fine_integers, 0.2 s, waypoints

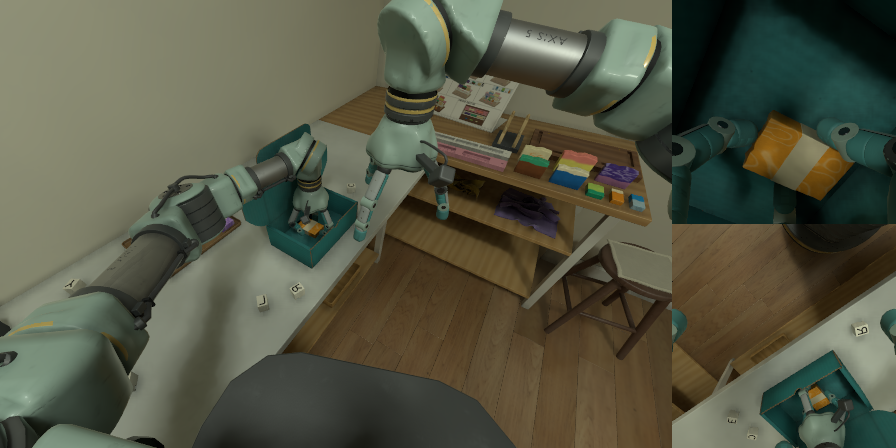R 452 -7 1082, 0 0 -100, 0 100 0, 142, tips 0 -82 147, 71 41 147, -71 41 147. L 629 185 817, 0 0 -100, -60 80 0, 50, tips 0 35 146, 27 -15 146, -30 -16 146. Base. Camera 107 16 1372, 70 14 -70, 19 -98 0
45235,-687,108224,-48,-31389,6,14210,0,-8181,14668,7069,4079,14675,-7069,4080,14675,62877,18513,81728,-9881,29820,-11,5024,0,3513,14626,2661,-1451,14593,-2972,-1634,14598,0,0,0

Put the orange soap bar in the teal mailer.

45252,-687,108209,-47,-31395,-4,14210,0,-8180,14669,7068,4079,14675,-7068,4079,14675,62895,18530,81707,-9879,29825,6,5819,0,3880,14626,2952,-1667,14597,-3375,-1835,14598,1,-2,0
